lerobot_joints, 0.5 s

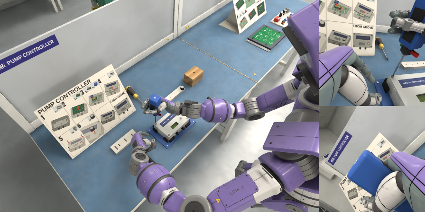R joints 46 -7 -39 77 -38 -18 136, 603 177 218, 44 90 -3, 90 -44 3, 5, tips 17 31 122, 22 58 123, 5 44 120, -12 51 119. L joints 68 59 -67 76 129 -37 -15, 539 236 107, -12 -70 -71, -99 17 0, 13, tips 15 -27 124, 15 -67 125, 6 -43 75, -10 -40 66. Torso joints 476. Base. Camera 214 596 1006, 35 -48 -80, -82 -57 -2
{"right_j1.pos": 45.9, "right_j2.pos": -7.0, "right_j3.pos": -39.2, "right_j4.pos": 77.0, "right_j5.pos": -38.4, "right_j6.pos": -17.8, "right_j7.pos": 136.0, "right_grip.pos": 5, "right_thumb_x.pos": 16.7, "right_thumb_y.pos": 31.5, "right_thumb_z.pos": 121.9, "right_index_x.pos": 21.8, "right_index_y.pos": 58.2, "right_index_z.pos": 123.4, "right_middle_x.pos": 5.0, "right_middle_y.pos": 44.0, "right_middle_z.pos": 119.6, "right_ring_x.pos": -11.6, "right_ring_y.pos": 51.1, "right_ring_z.pos": 119.5, "left_j1.pos": 68.3, "left_j2.pos": 58.8, "left_j3.pos": -66.8, "left_j4.pos": 76.0, "left_j5.pos": 129.4, "left_j6.pos": -37.2, "left_j7.pos": -14.7, "left_grip.pos": 13, "left_thumb_x.pos": 15.0, "left_thumb_y.pos": -27.2, "left_thumb_z.pos": 124.2, "left_index_x.pos": 15.3, "left_index_y.pos": -66.6, "left_index_z.pos": 125.2, "left_middle_x.pos": 6.3, "left_middle_y.pos": -43.4, "left_middle_z.pos": 74.5, "left_ring_x.pos": -10.0, "left_ring_y.pos": -40.3, "left_ring_z.pos": 66.3, "t1.pos": 476.5, "forward.pos": 0.0, "left.pos": 0.0, "turn_left.pos": 0.0}

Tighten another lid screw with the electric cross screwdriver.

{"right_j1.pos": 45.6, "right_j2.pos": -7.3, "right_j3.pos": -38.7, "right_j4.pos": 76.6, "right_j5.pos": -39.0, "right_j6.pos": -17.4, "right_j7.pos": 136.3, "right_grip.pos": 0, "right_thumb_x.pos": 16.5, "right_thumb_y.pos": 41.7, "right_thumb_z.pos": 119.8, "right_index_x.pos": 20.5, "right_index_y.pos": 53.7, "right_index_z.pos": 121.7, "right_middle_x.pos": 5.0, "right_middle_y.pos": 43.8, "right_middle_z.pos": 119.5, "right_ring_x.pos": -11.6, "right_ring_y.pos": 49.4, "right_ring_z.pos": 118.9, "left_j1.pos": 68.5, "left_j2.pos": 58.9, "left_j3.pos": -66.8, "left_j4.pos": 76.0, "left_j5.pos": 129.4, "left_j6.pos": -37.3, "left_j7.pos": -14.6, "left_grip.pos": 14, "left_thumb_x.pos": 15.4, "left_thumb_y.pos": -26.5, "left_thumb_z.pos": 124.8, "left_index_x.pos": 15.1, "left_index_y.pos": -67.0, "left_index_z.pos": 125.3, "left_middle_x.pos": 6.2, "left_middle_y.pos": -43.4, "left_middle_z.pos": 74.5, "left_ring_x.pos": -9.9, "left_ring_y.pos": -40.3, "left_ring_z.pos": 66.4, "t1.pos": 476.1, "forward.pos": 0.1, "left.pos": -0.2, "turn_left.pos": 0.0}
